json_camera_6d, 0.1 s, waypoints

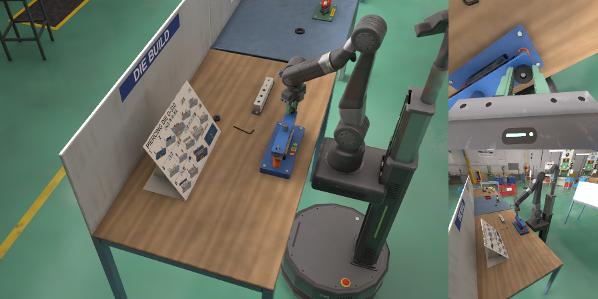R 292 -171 2036, 2 70 72, 72 -51 47, 31. Base. Camera 1493, -2 -70 -72
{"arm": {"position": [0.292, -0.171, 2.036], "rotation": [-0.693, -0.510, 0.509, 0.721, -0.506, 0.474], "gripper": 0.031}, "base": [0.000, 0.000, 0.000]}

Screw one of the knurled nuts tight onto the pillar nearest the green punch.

{"arm": {"position": [0.292, -0.171, 2.036], "rotation": [-0.083, -0.715, 0.694, 0.996, -0.071, 0.047], "gripper": 0.000}, "base": [0.000, 0.000, 0.000]}
